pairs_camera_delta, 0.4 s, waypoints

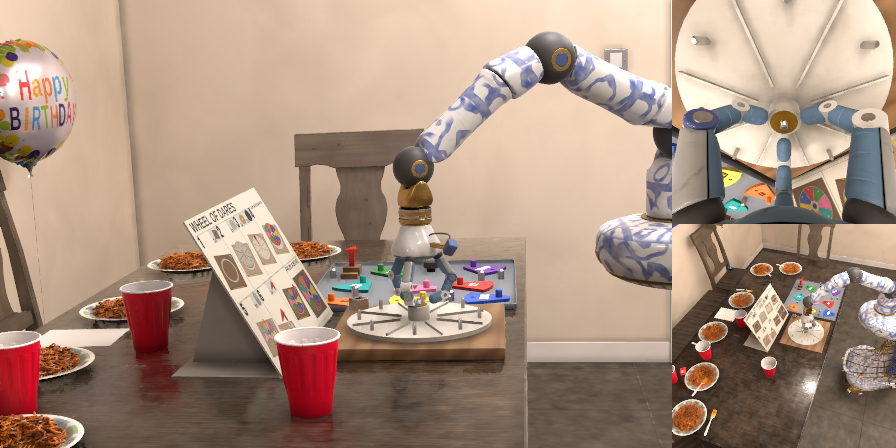R 151 146 1981, 5 99 16, -99 7 -13, 40, tips 0 -28 133, 24 14 133, -24 14 133. Base. Camera 1292, -5 -99 -16

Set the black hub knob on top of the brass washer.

position x=-1 y=-15 z=-1 grip=+1 thumb thumb_x=+0 thumb_y=+0 thumb_z=+0 index index_x=+0 index_y=+0 index_z=+0 middle middle_x=+0 middle_y=+0 middle_z=+0
